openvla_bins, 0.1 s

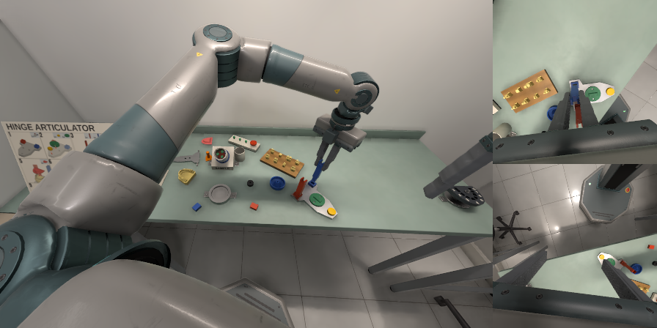R 419 72 294, 0 68 73, -90 -31 29, 128. L 267 2 584, 0 68 73, 59 59 -55, 19. Base. Head 25 47. Camera 564, 0 -68 -73

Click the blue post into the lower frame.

128 128 128 128 128 128 255 128 130 130 128 128 128 1 128 128 128 128 128
